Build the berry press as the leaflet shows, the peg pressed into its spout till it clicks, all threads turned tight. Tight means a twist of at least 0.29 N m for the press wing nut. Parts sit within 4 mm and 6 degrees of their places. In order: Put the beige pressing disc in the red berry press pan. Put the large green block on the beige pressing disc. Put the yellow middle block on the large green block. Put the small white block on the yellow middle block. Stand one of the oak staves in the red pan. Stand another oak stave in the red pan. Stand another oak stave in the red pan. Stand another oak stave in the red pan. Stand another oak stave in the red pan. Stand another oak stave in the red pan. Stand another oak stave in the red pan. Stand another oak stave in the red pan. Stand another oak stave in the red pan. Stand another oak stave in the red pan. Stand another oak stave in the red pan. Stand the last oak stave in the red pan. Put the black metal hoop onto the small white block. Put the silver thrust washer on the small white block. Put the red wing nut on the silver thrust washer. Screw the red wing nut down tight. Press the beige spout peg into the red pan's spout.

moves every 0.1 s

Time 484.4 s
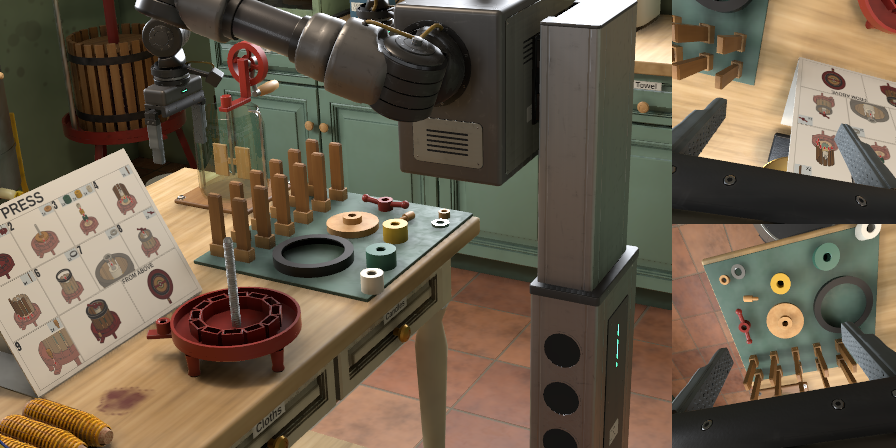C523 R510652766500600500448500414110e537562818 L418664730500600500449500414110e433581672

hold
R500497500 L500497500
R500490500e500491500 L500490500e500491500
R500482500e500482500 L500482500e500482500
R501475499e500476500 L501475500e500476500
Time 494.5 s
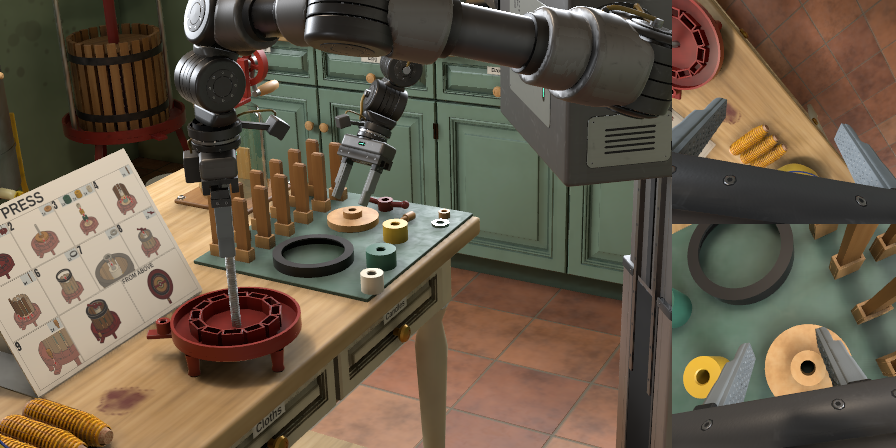C523 R493712779461582458427500568062e557602807 L453650596500600500511500401110e499566559

R500504519
R501511520
R500518513
R500521506e483512494
R500519502500500500460e488513495
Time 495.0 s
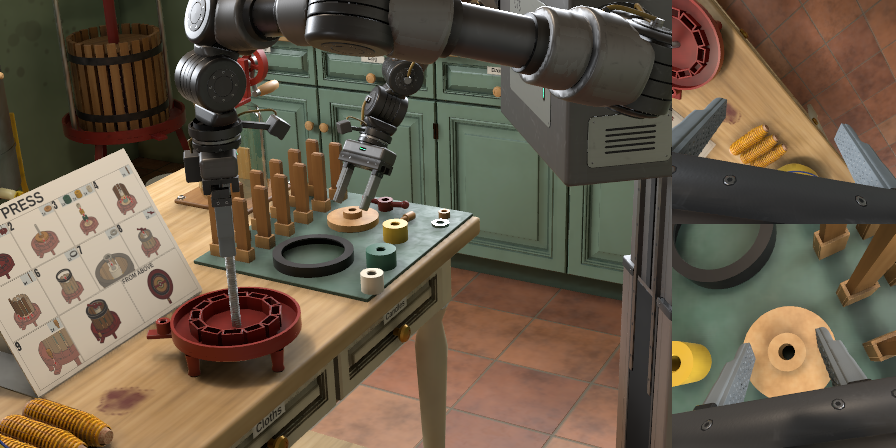C523 R493719786461582458427500569062e551605806 L453650596500600500511500401110e499566559

R501512500500500500460
R500505499501500500460
R500501500501500500460
R500500500500500500490
R500500500500500500490
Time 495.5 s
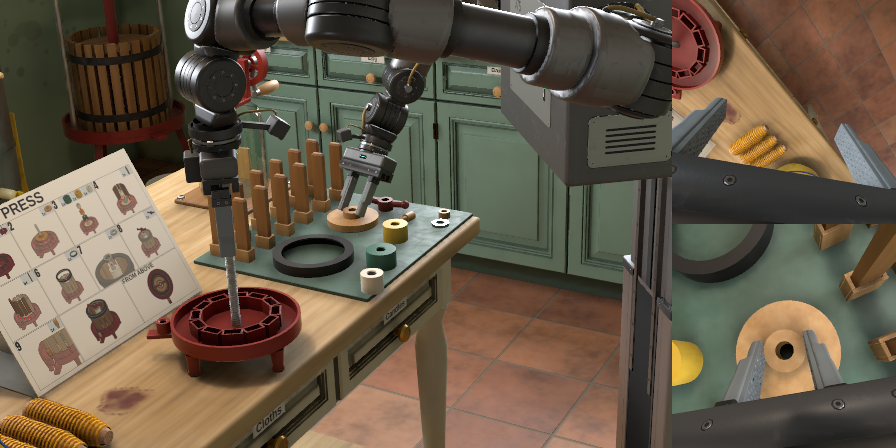C523 R493722786461582459427500569039e550607805 L453650596500600500511500401110e499566559

R500500500500500500490
hold
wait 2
R500490497
R498479491
R494471477
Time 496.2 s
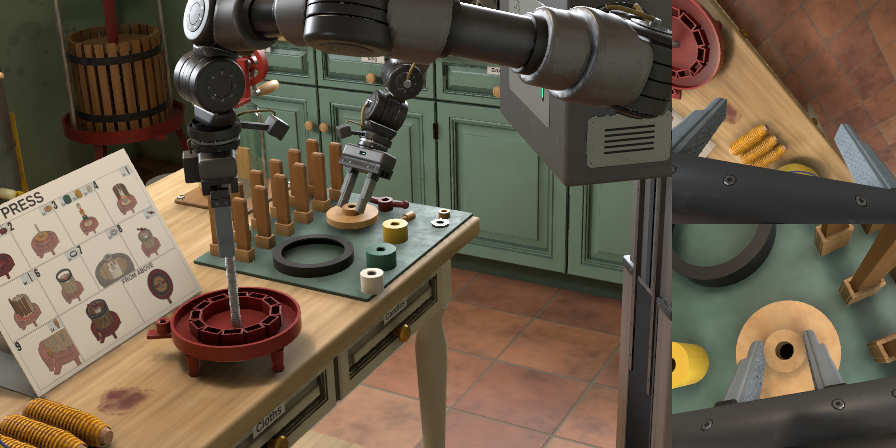C523 R493718785461582459427500569039e552605806 L452650596500600500511500401110e499566559

R490471462
R487473451
R485475446
R485476445
R485476445
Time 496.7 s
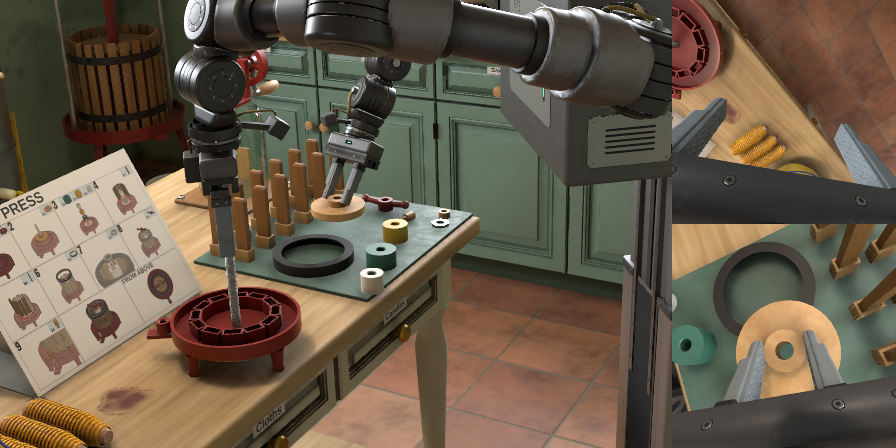C523 R485705762461582459427500569039e554602806 L452650596500600500512500401110e499566559

R486476446
R486476445
R486476445
R486476445
R485476445e461501484
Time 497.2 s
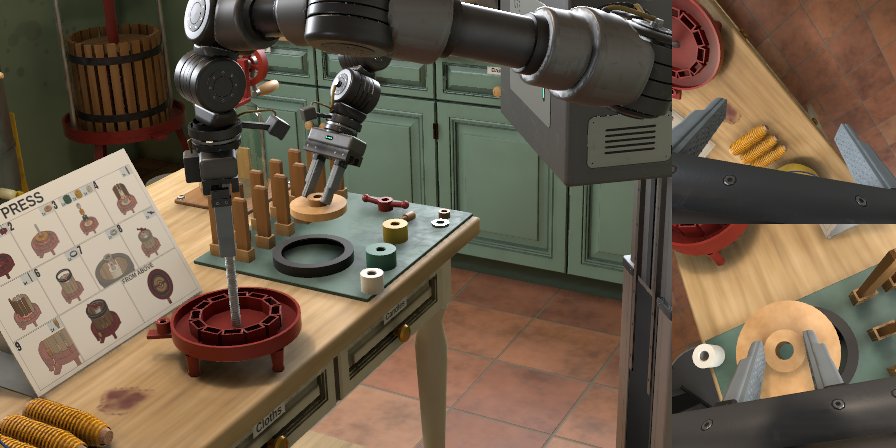C523 R477693735461582459427500569039e541604803 L453650596500600500512500401110e499566559

R486476446
R486476446
R486477445
R486476445
R485476446e451490464
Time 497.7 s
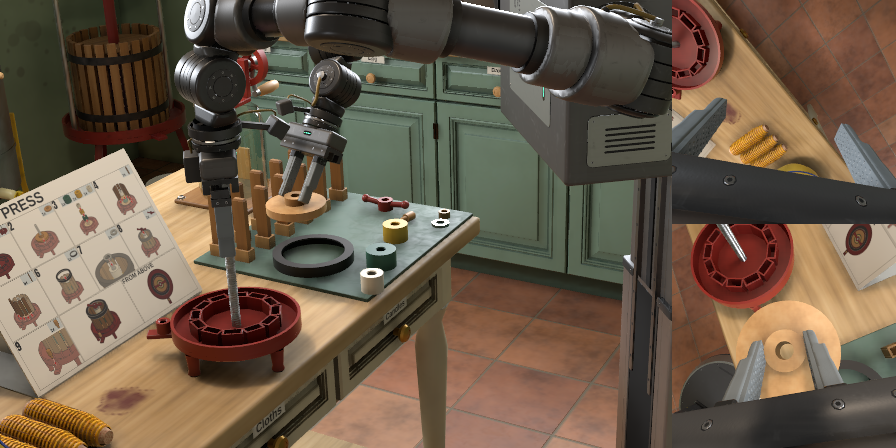C523 R468681708461582459427500569039e518604791 L453650596500600500511500401110e499566559

R486476445e451486458
R486476445
R487477447
R487478451
R490482461
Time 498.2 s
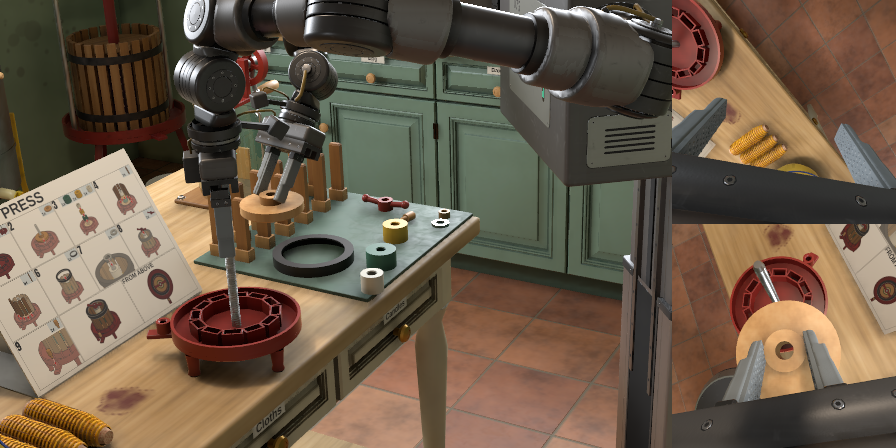C523 R459670681461582459427500569039e495597770 L452650596500600500511500401110e499566559

R494488473
R497493487499500501500
hold
hold
hold
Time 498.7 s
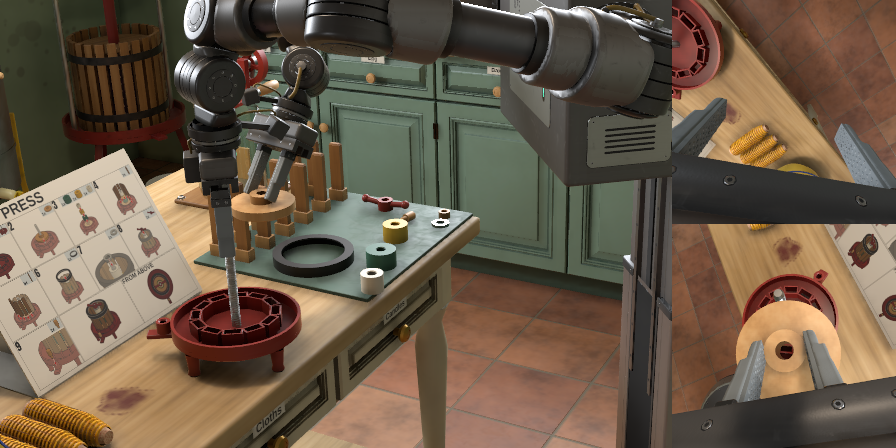C523 R457666674460582458427500569039e490595763 L453650596500600500511500401110e499566559

hold
R493500491
R485501481
R476501472501500500500e485498469
R471502467e483497463
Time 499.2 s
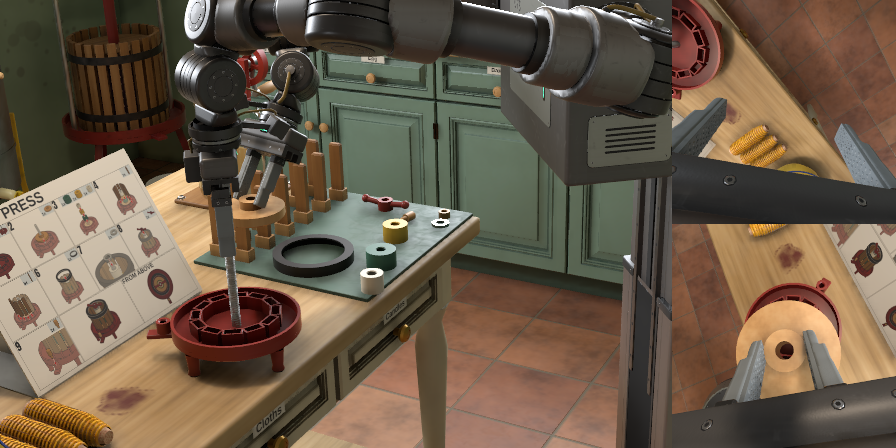C523 R452667668461582458427500569039e487595757 L453650596500600500512500401110e499566559

R475503471
R484505480
R492505490
R497506497
R499508500
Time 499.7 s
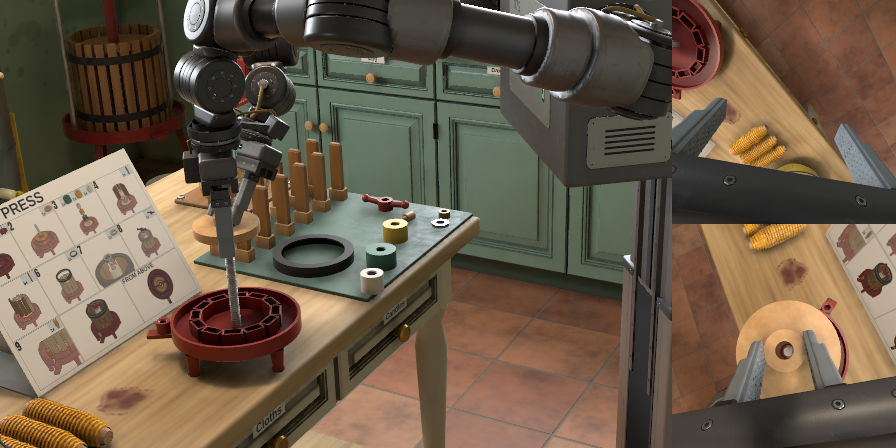C523 R443670660461582459427500569039e482596747 L453650596500600500511500401110e499567559

R499509500
R500511499
R500515500
R501524500
R500533501
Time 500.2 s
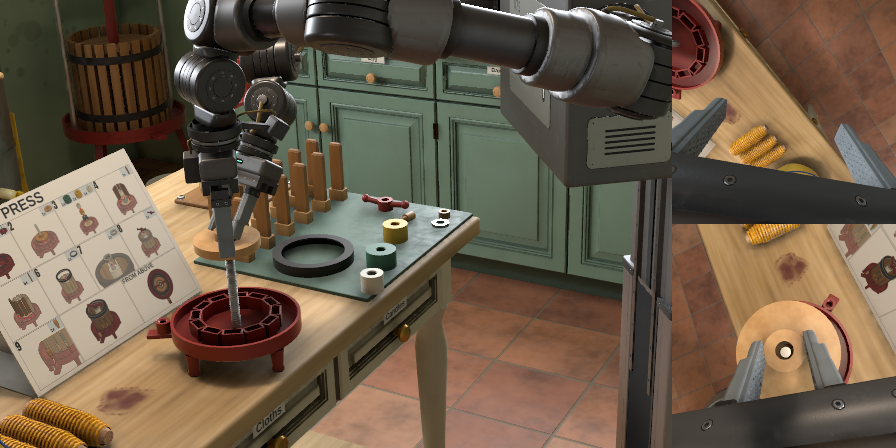C523 R443677659461582459427500569039e482602747 L453650596500600500511500401110e499567559

R500541501
R500545501
R500546500e503528494
R500546500
R500541500
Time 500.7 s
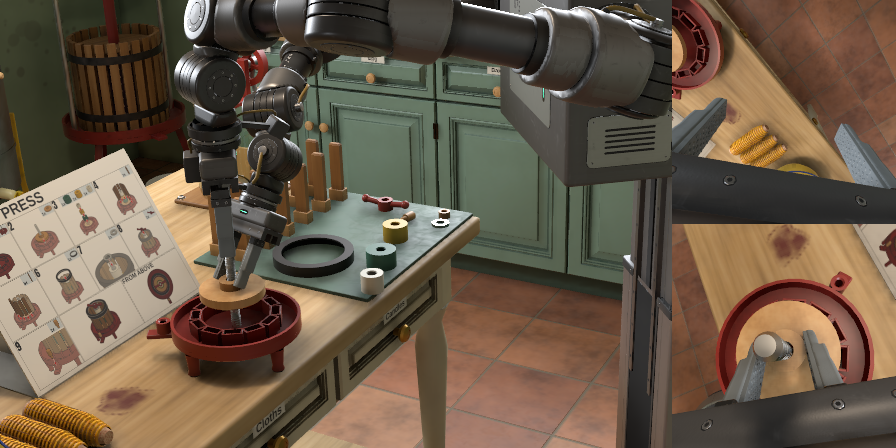C523 R443700659461582459427499569039e483616744 L453650596500600500512500401110e499566559

R500536501
R501526501
R500515500500500500515
R500507500
hold
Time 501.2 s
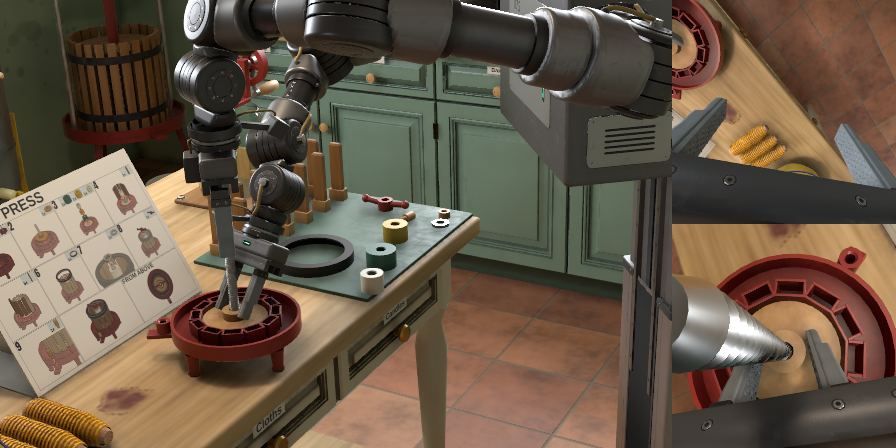C523 R443712659461582459427500569051e485624742 L452650596500600500512500401110e499566559

R501500500
R501499500
hold
hold
R504492505
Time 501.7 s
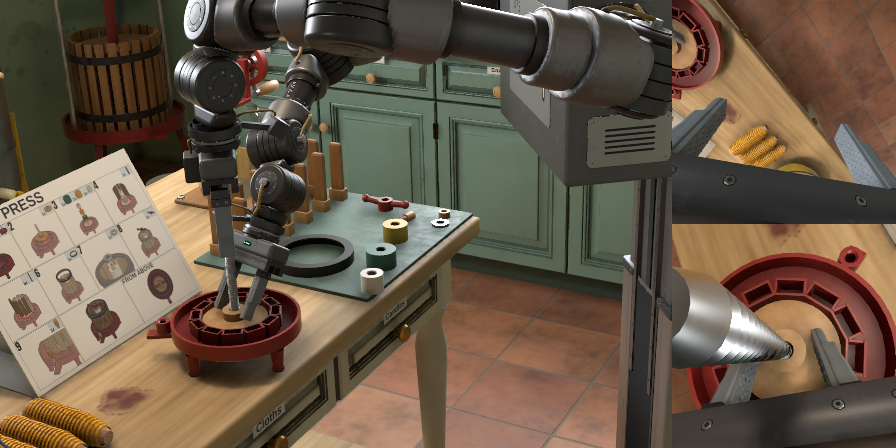C523 R443711660461582459427500569054e485624742 L452650596500600500511500401110e499566559

R509484511500500500526
R517482521500501500500
R525486531500502500500
R531495539500503500500
R533502543500503500500
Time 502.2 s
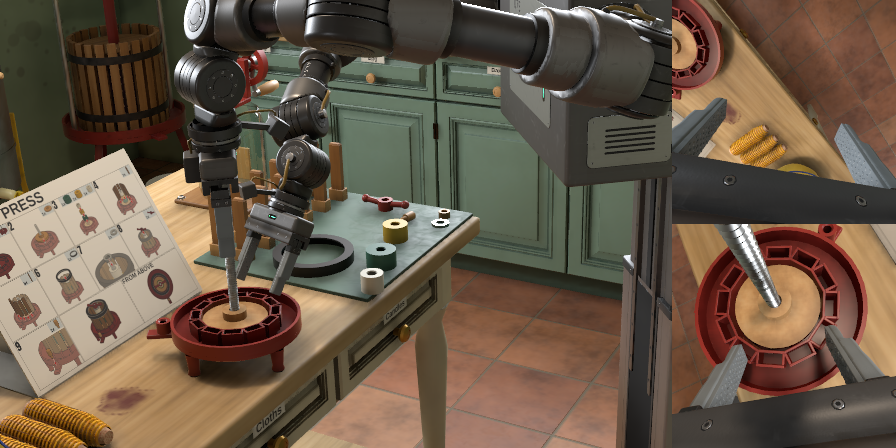C523 R455705673459582460430499571080e490620756 L453650596500600500511500401110e499566559

R535506545500503499500
R535507545500503499500e528501544
R535507544500503500500e530500542
R535507544500503500500
R535506545500503500500
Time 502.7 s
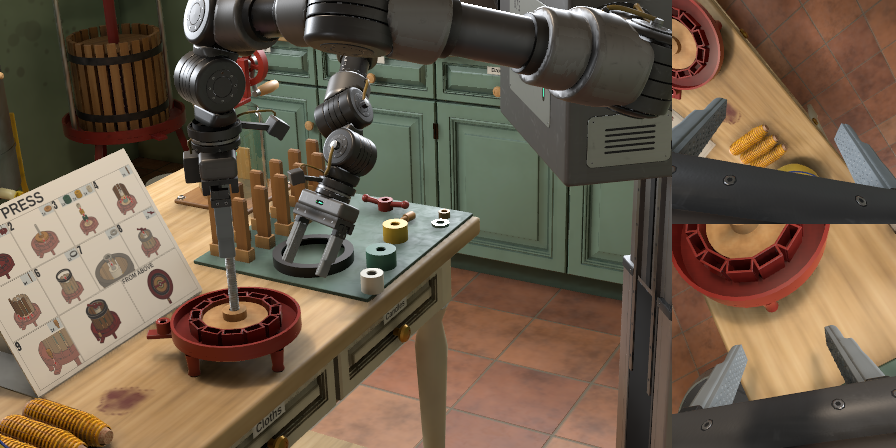C523 R474709695458582463434500575080e505621777 L453650596500600500512500401110e499566559

R534506544499503500500
R534507545499503500500
R535507545500503500500
R534506544500503500500
R534506544500503500500
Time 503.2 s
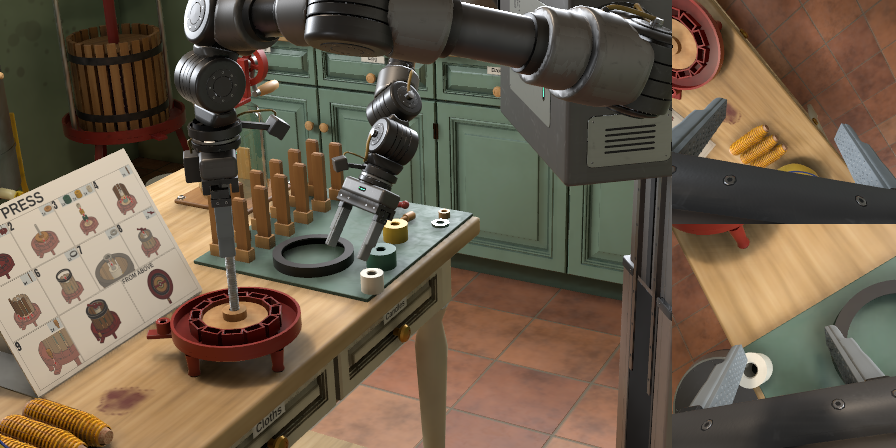C523 R492712717456582465438500578080e529620795 L453650596500600500511500401110e499566559

R533506543
R531506540500502501500
R524504531499502501500
R516503521500502500500
R507501510
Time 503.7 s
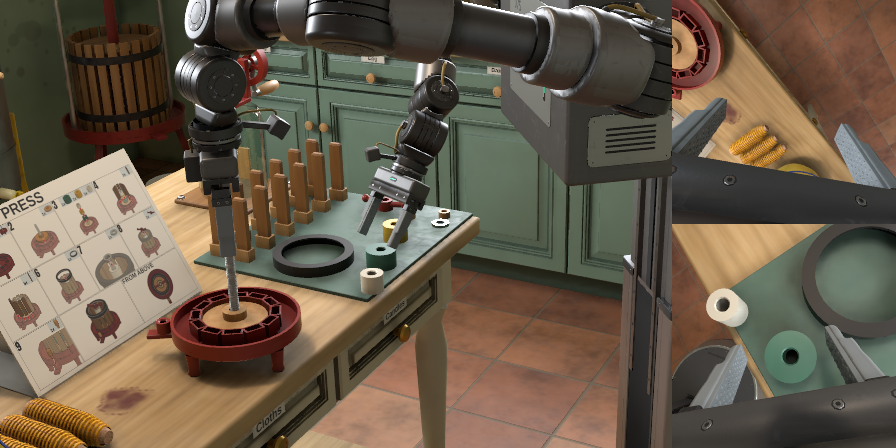C523 R505714732454582466440500580080e546614803 L453650596500600500512500401110e499566559

R502501503
hold
hold
hold
R501509500
R501519500
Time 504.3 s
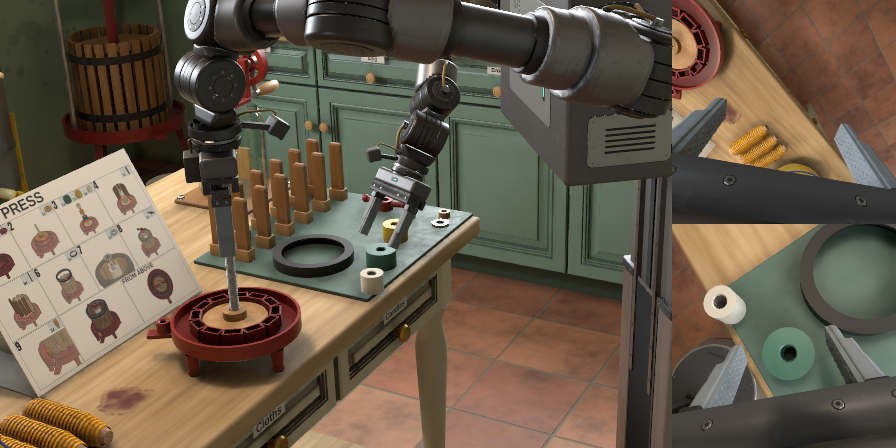C523 R505715732454582466440500580080e546614803 L453650596500600500511500401110e499566559

R501523500499500500500e489515493
R500519500499500500460e489512493
R499511501500500500460e494507496
R500505500500500500460
R501501500500500500460
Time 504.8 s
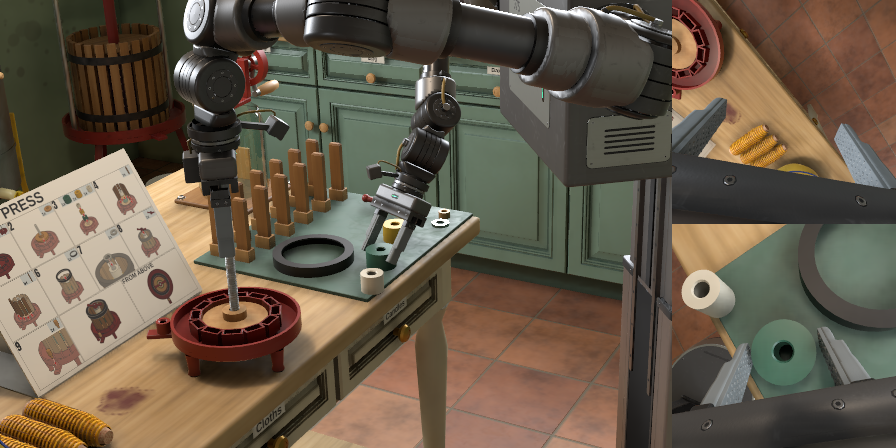C523 R505723733454582466440500580059e542620801 L452650596500600500511500401110e499567559

R501500500500500500460
R500500500500500500490
R500500500500500500490
R500500500500500500490
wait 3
R499488499
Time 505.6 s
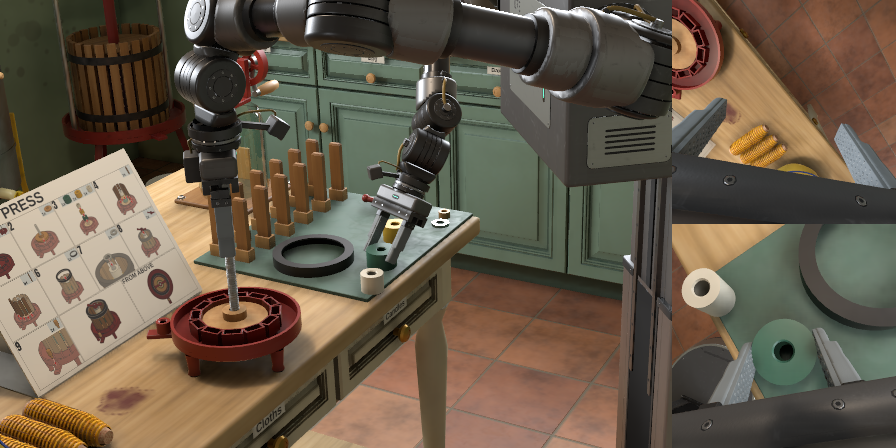C523 R506723733454582466440500580056e542620801 L453650596500600500511500401110e499567559

R497476497
R491465488
R484460477
R475462466
R468468460
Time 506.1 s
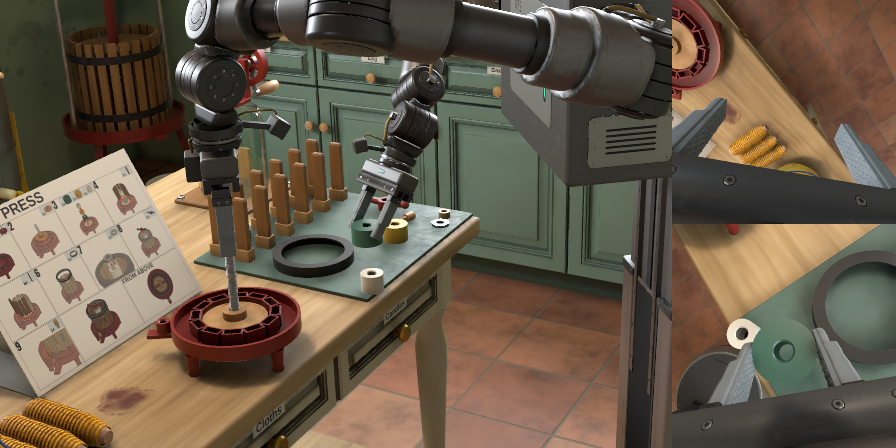C523 R498706723454582466440500580056e542613802 L453650596500600500512500401110e499567559

R466473457e455501478
R465473456
R466473456
R467472456
R467472457
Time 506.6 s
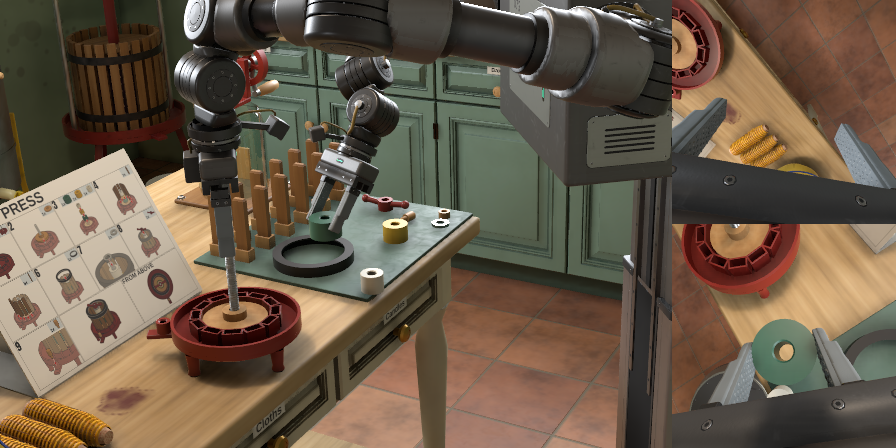C523 R479692702454582465440500580056e516612789 L453650596500600500511500401110e499566559

R466472456
R466473456e451474450
R467473457e458471450
R466473456
R467473456
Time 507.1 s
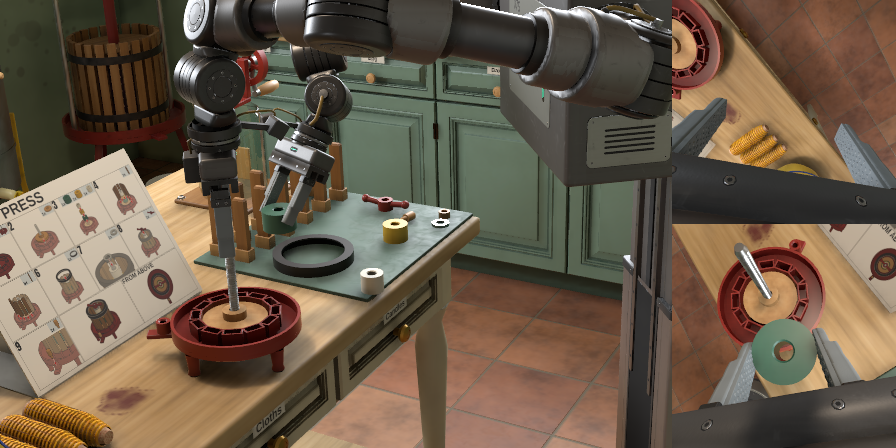C523 R461678680454582466440500580056e492599766 L452650596500600500511500401110e499566559

R467472457
R468473458
R470477461
R474483465
R481495475
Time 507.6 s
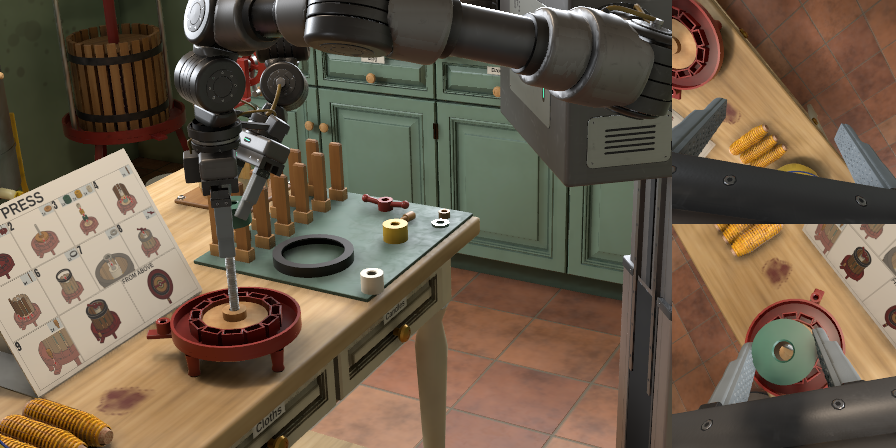C523 R445667661455582466440500580056e482591745 L452650596500600500511500401110e499566559

R490506487
R496508496
hold
hold
hold
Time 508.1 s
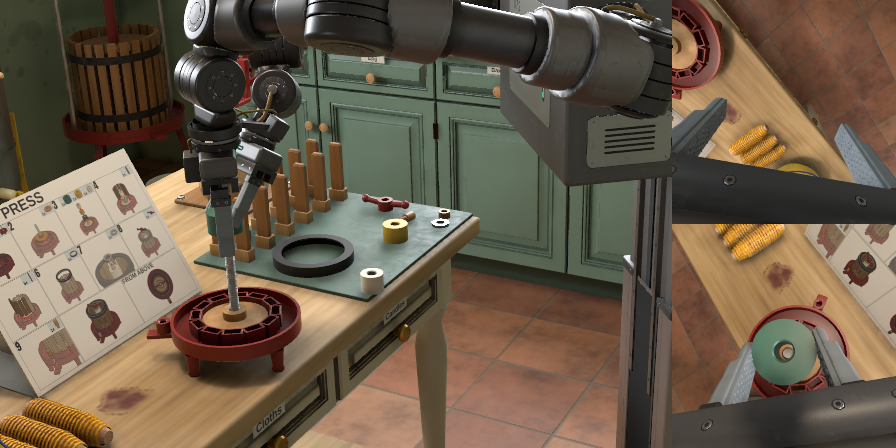C523 R443670660454582466440500580056e481592742 L453650596500600500511500401110e499566559

hold
R501504499e499500498
R501509500501500501500e500502497
R500512500
R500512500
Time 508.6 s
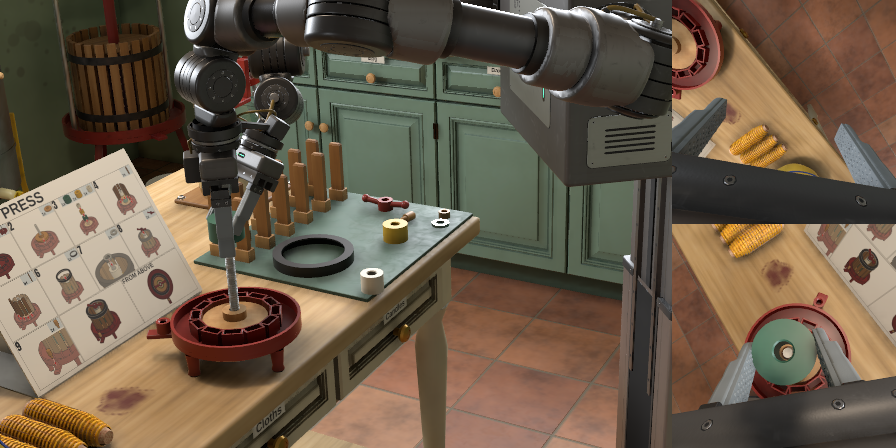C523 R443673659454582466440499580056e480593741 L453650596500600500512500401110e499566559

R500515500
R500519500
R501529501
R501538500
R500543501
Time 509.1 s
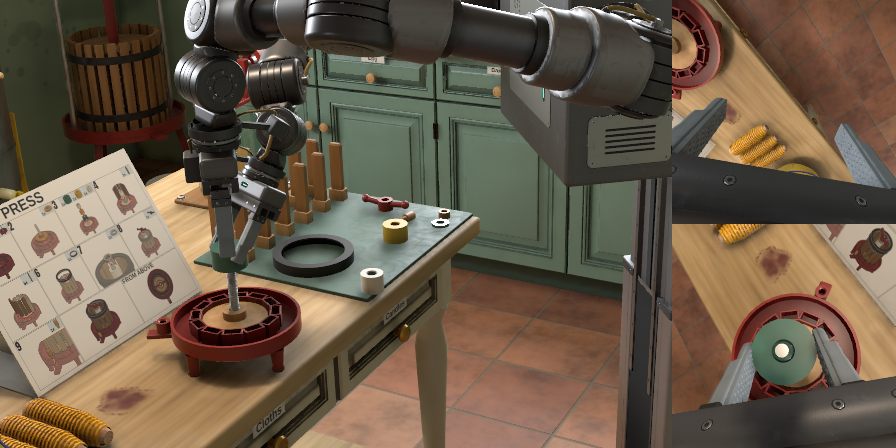C523 R443687659454582467440499580056e480603740 L453650596500600500511500401110e499566559

R500544500e502528497
R500539500e503526496
R501533500e503522497
R501523500
R501514500500500500516
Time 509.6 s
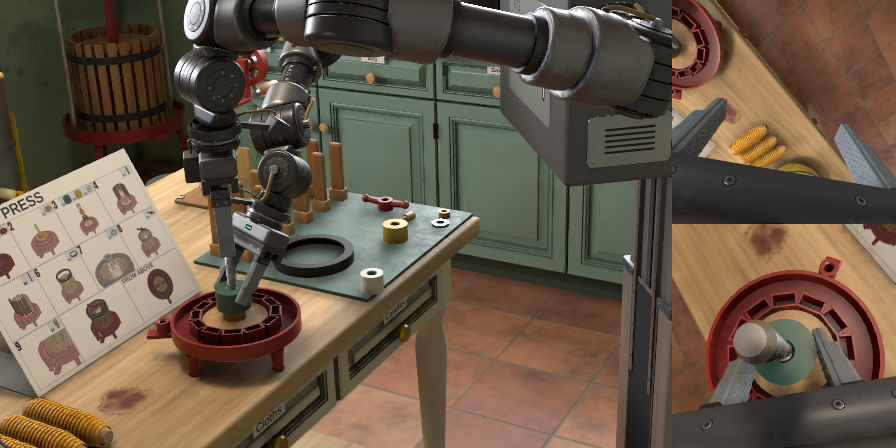C523 R443704659454582466440499580056e481615738 L452650596500600500511500401110e499566559

R500506500
hold
hold
hold
hold
R506490505
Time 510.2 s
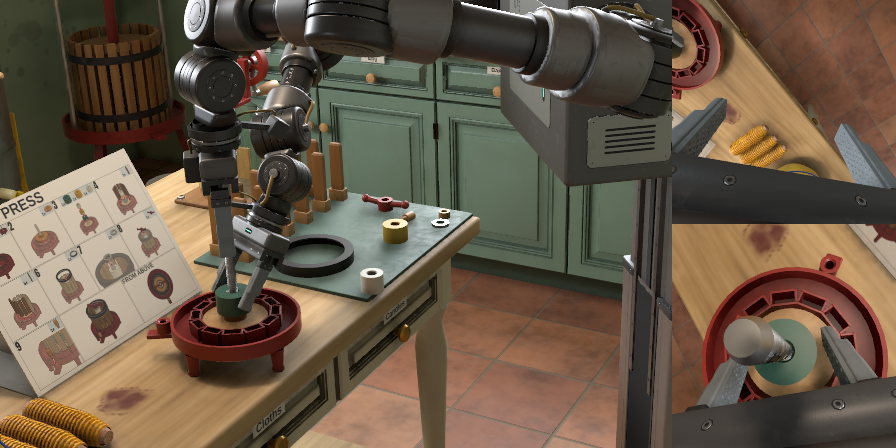C523 R443705659454582467440499580072e482616738 L453650596500600500511500401110e499566559

R513482510
R523482520
R533489529500499500500
R539497536500498500500
R542504540
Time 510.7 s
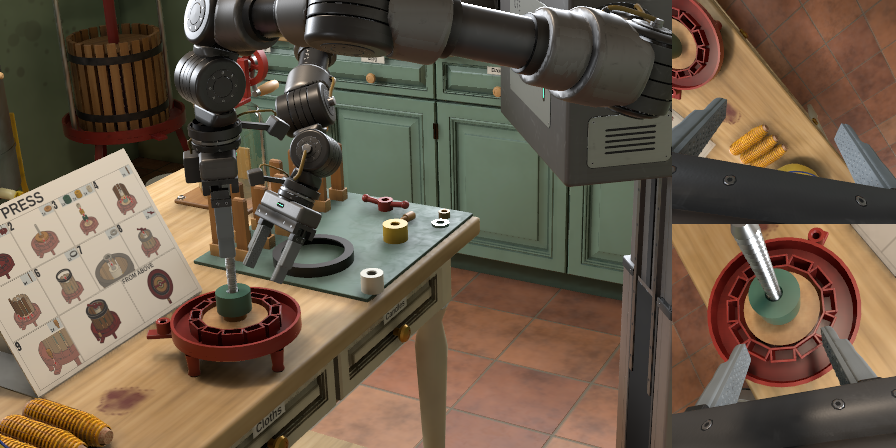C523 R458699672454582466439499579072e486613751 L453650596500600500511500401110e499566559

R543509543500498499500e524508548
R542509544499497499500e530507550
R540508545499497500500
R539508546500497500500
R537509548500497500500
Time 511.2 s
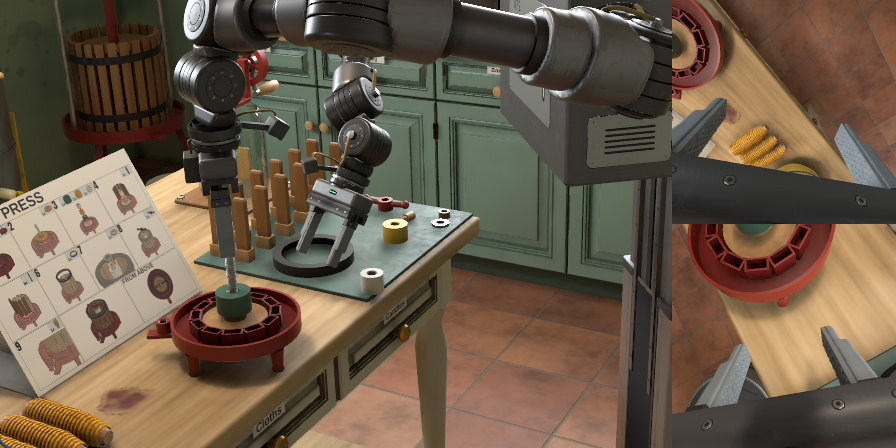C523 R480703693456582464436499576072e503617776 L453650596500600500511500401110e499566559

R535509549500497500500
R533508551
R531508552500498500500
R529508552499497500500
R527508553499497500500
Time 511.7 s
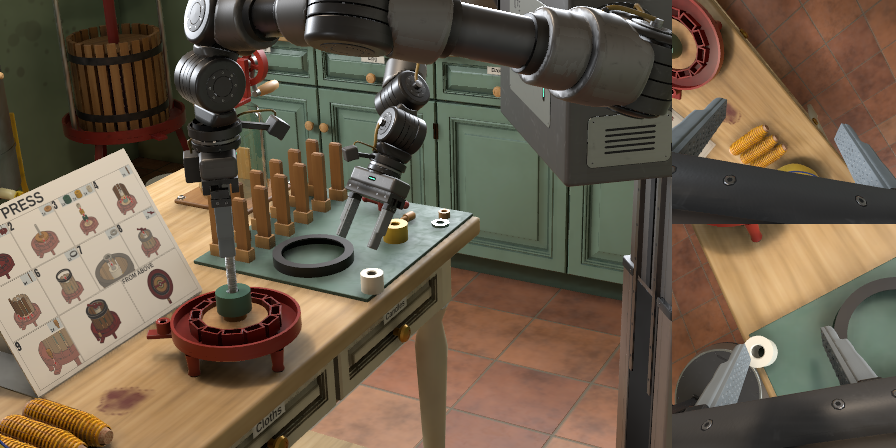C523 R497708719458582461432500574072e532615798 L453650596500600500511500401110e499566559

R525508554500497500500
R523508554500497500500
R521509556
R520508557500498500500
R517508556500498500500
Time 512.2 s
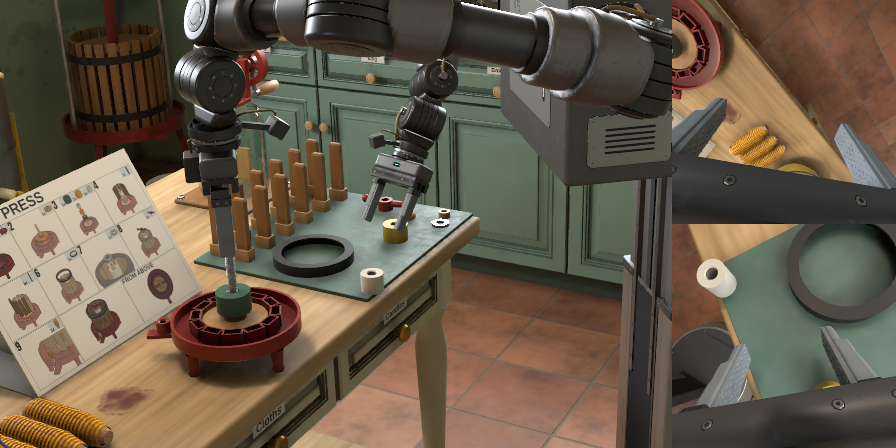C523 R509712747459582460429500571072e555605806 L453650596500600500511500401110e499566559

R515507552500498500500
R511506540500498500500
R508504529
R504502515
hold
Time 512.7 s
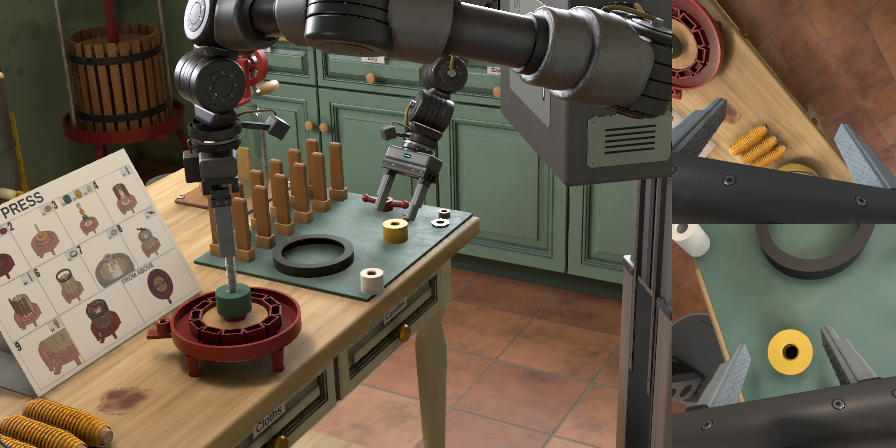C523 R515714762460582459428500569072e562599808 L453650596500600500511500401110e499566559

hold
hold
hold
R499510500
R499519500
R499522500
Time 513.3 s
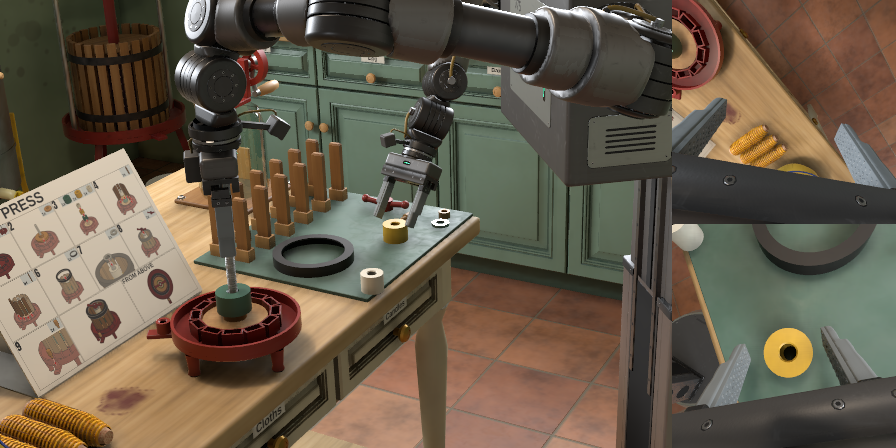C523 R514719762460582459428500569072e559602807 L453650596500600500511500401110e499566559

R500518501500500500460
R500512500500500500460
R501505500500500500460
hold
R500500500500500500460
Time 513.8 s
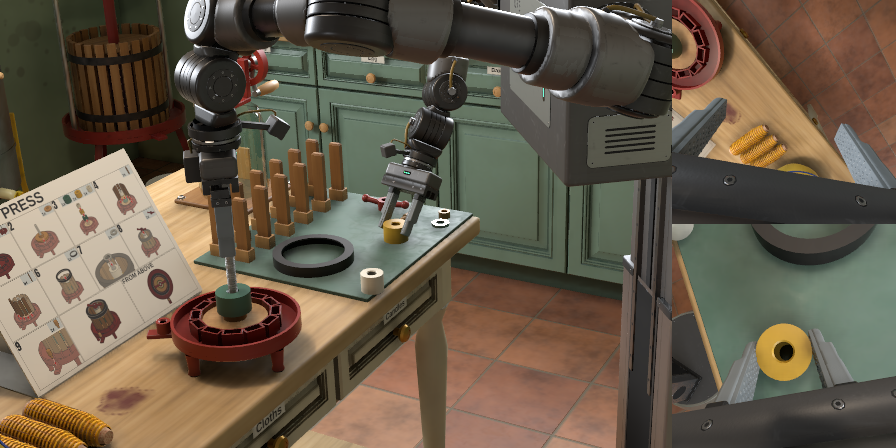C523 R514723762460582458428500569049e555606806 L453650596500600500511500401110e499566559

R500500500500500500490
R500500500500500500490
R500500500500500500490
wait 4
R498489497
R495479493
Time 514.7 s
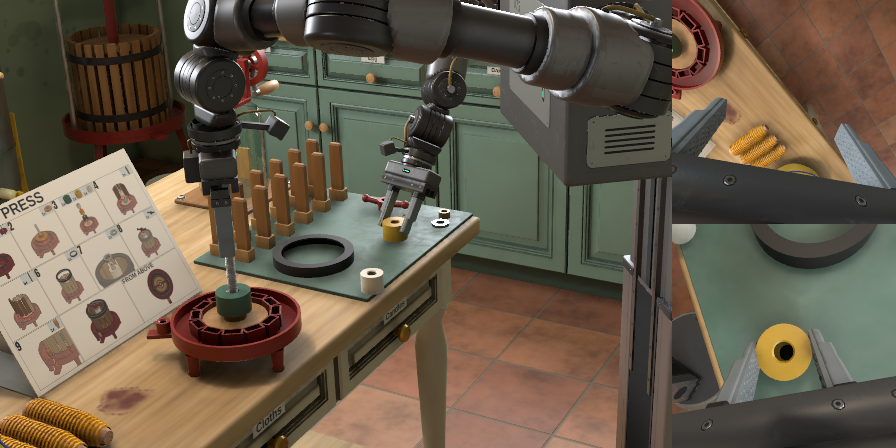C523 R514721761460582458428500569048e556605806 L452650596500600500511500401110e499566559

R488472480
R480472466
R474474457
R471476454
R470477453
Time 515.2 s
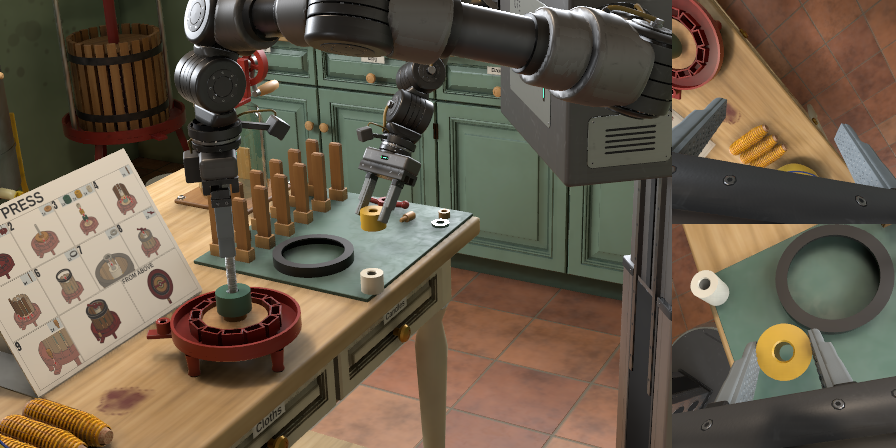C523 R501707744460582458428500569048e556603807 L453650596500600500512500401110e499566559

R470476451
R471476452
R471476452
R471476451
R470476452
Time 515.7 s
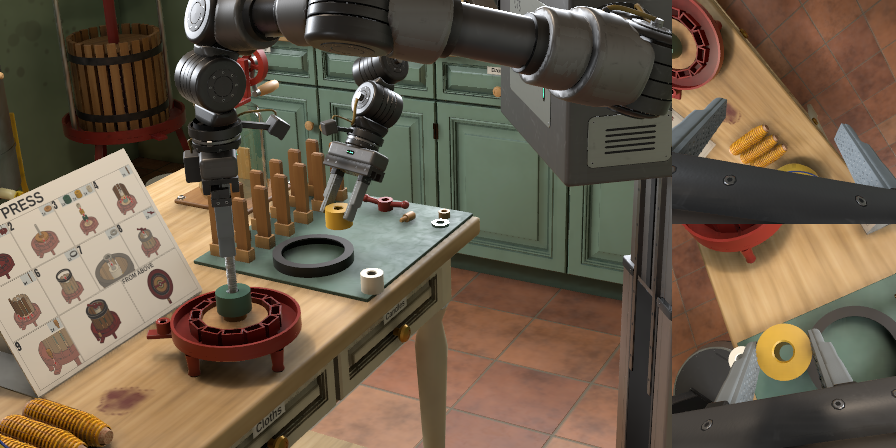C523 R485696720460582458427500569048e539609802 L453650596500600500511500401110e499566559

R470476452
R470476452e447500468
R471476452
R471476452
R471476452
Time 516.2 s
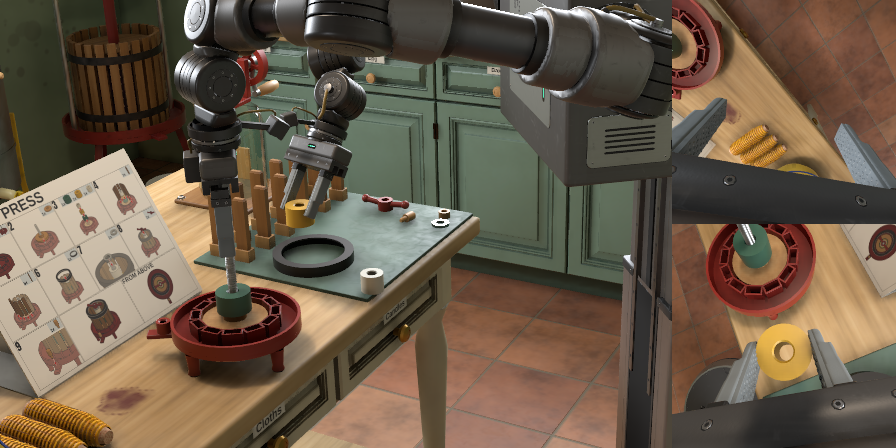C523 R469684697461582458428500569048e513609787 L453650596500600500511500401110e499566559

R471476452
R470476451
R471476451e462482451
R471476452
R471476453
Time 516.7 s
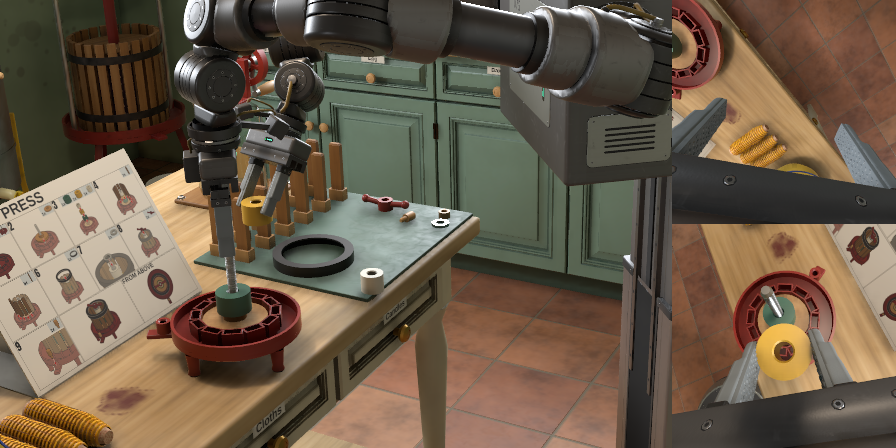C523 R453672673461582458427500569048e491602764 L452650596500600500511500401110e499566559

R474480457
R477485461
R484497473
R491507485
R496508495
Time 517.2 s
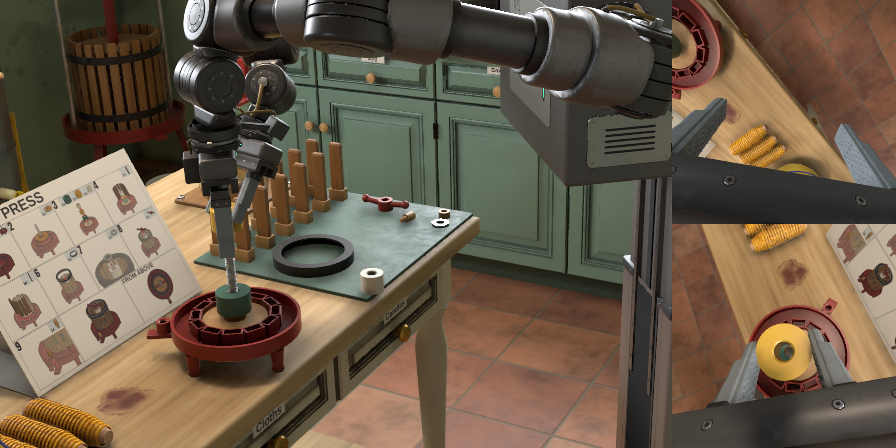C523 R443669659461582459428500569048e483599748 L452650596500600500511500401110e499566559

hold
hold
R501500500
hold
R500502500
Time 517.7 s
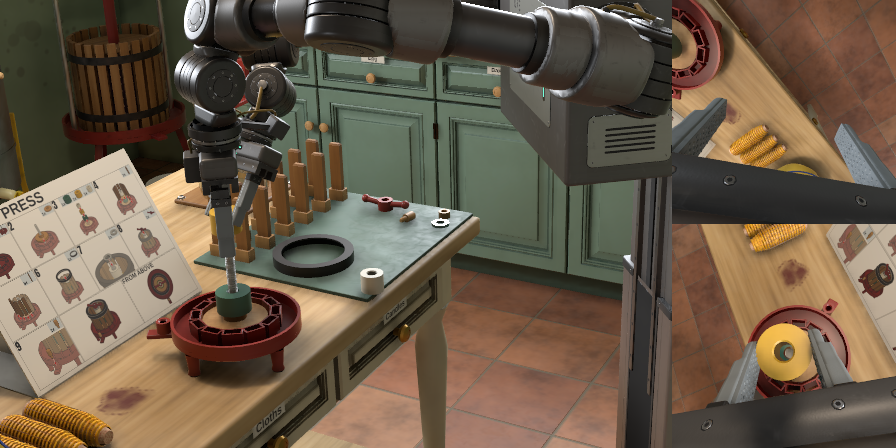C523 R443670659460582458428500569048e482600747 L453650596500600500511500401110e499566559

R500507500
R500511500
R500512500
R500513500
R500517500
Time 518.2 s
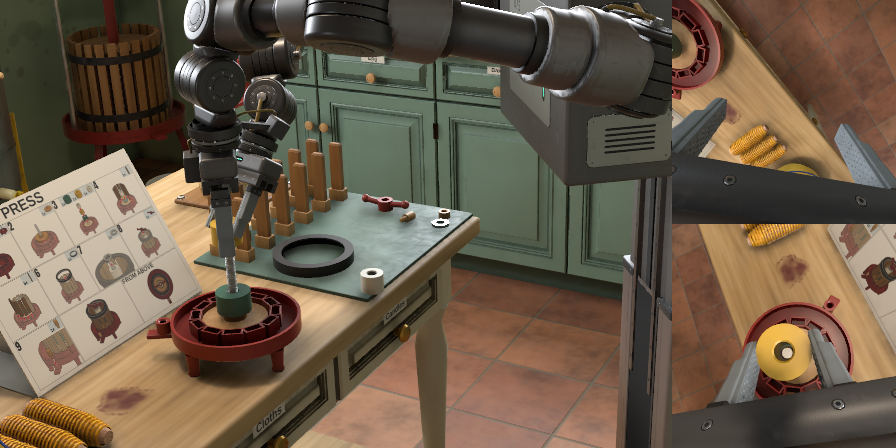C523 R443675659461582458428500569048e483604747 L453650596500600500512500401110e499566559

R501525500
R501535500
R500539501e503524496
R500537500e503522496
R500529500
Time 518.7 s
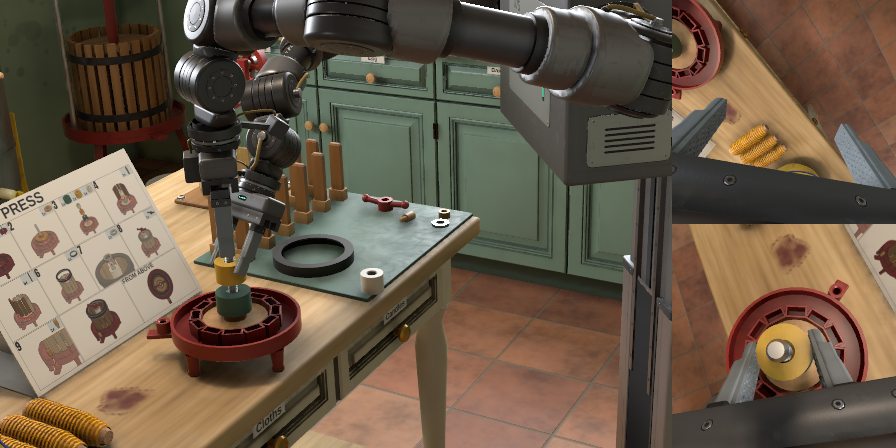C523 R443693659461582458427500569048e484614746 L452650596500600500511500401110e499566559

R501519500
R501510501500500500516
hold
R500500500
hold
hold
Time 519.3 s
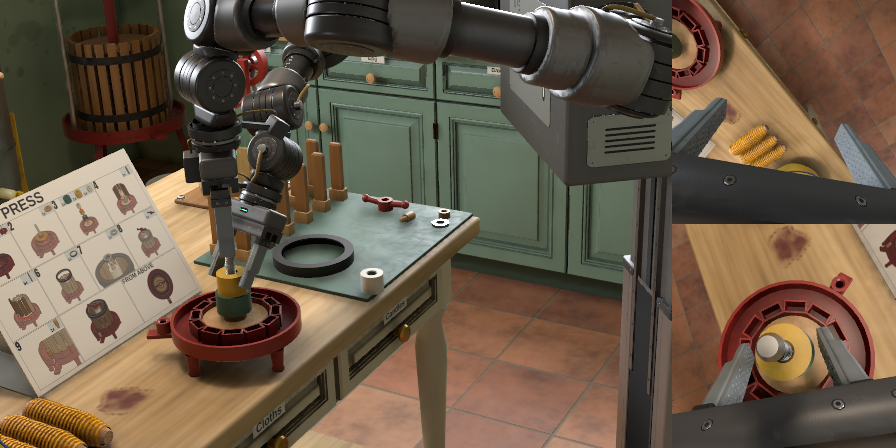C523 R443697659461582458427500569064e484618746 L453650596500600500511500401110e499566559

hold
R504492504
R509485510
R517484518
R525489524
